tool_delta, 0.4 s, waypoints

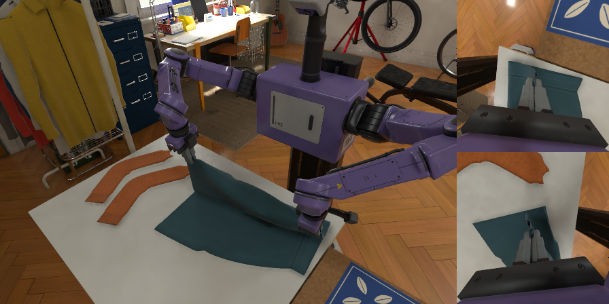R -156 583 741, 12 98 14, 58 -18 79, 6. L 215 675 513, 23 94 25, -56 34 -76, 6. Base. Camera 1567, -3 60 80, 100 5 0

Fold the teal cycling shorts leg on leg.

R500459528495499500499 L500540519509501500502
